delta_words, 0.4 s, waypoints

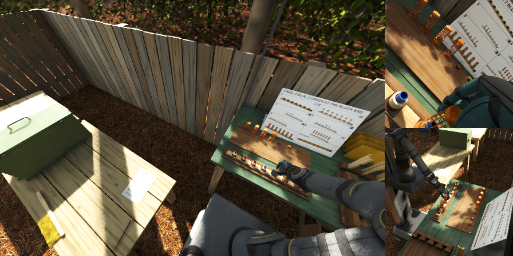R 444 648 248, 2 100 3, 52 -4 85, 20, tips 14 22 104, 20 54 106, 5 55 105. Base. Camera 724, 0 77 64, 100 0 0

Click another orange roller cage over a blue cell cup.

R right 2 up 62 away 6 tipaway 0 open 14t500493500i499508500m500508500 B500500500
